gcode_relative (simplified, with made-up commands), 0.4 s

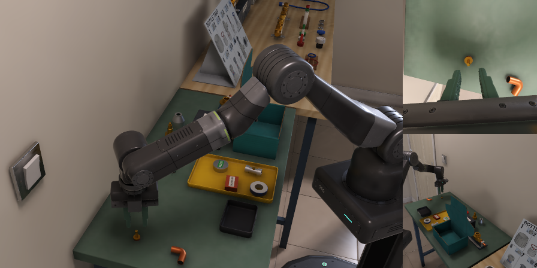R 741 -77 71, 0 0 -100, -97 25 0, 30. Base. Camera 902 676 887, -32 -75 -58, -93 37 4

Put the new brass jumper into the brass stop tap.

G91 G1 X-0.4 Y-1.3 Z-0.8
